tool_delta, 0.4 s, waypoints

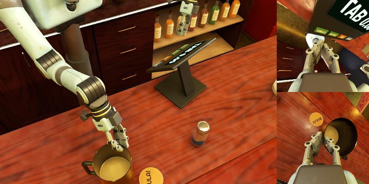R -63 730 350, 35 85 -38, -42 -23 -88, 5. L 196 697 918, -19 91 -35, -46 -40 -79, 0. Camera 1915, -1 78 63, 100 1 0

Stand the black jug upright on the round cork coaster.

R556462521511506468495 L499500500500500500500
